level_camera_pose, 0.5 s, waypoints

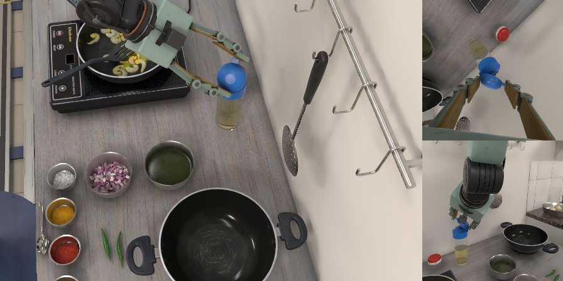R 69 925 727, 76 65 0, 45 -52 72, 77. Camera 1161, 3 86 51, 100 -3 0
R517731432576565500545448572077

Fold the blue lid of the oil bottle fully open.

R516731425582550527537416541064
